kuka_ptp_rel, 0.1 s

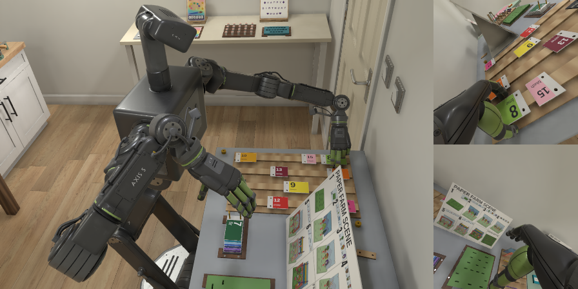R joints 120 86 -70 137 100 -99 51, 302 -307 420, 0 0 -100, 100 0 0, 96, tips 15 -12 123, 21 106 124, 4 106 125, -13 107 122, -28 104 102. L joints 54 41 -56 40 106 -76 -97, 533 358 20, 1 -1 -100, -17 98 -2, 65, tips 15 -7 124, 24 -87 125, 7 -87 125, -10 -41 65, -22 -39 59. Torso joints 474. Base. Camera 506 -874 1069, -27 73 -63, 95 30 -7

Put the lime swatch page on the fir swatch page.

L: PTP_REL {A1 0.01, A2 0.03, A3 0.00, A4 0.07, A5 0.00, A6 -0.01, A7 0.05}
L: GRIP(54.9)
L: SET_thumb({thumb_x 0.0, thumb_y -2.9, thumb_z 0.0})
L: SET_index({index_x 0.0, index_y 2.9, index_z 0.0})
L: SET_middle({middle_x 0.0, middle_y 2.5, middle_z -0.1})
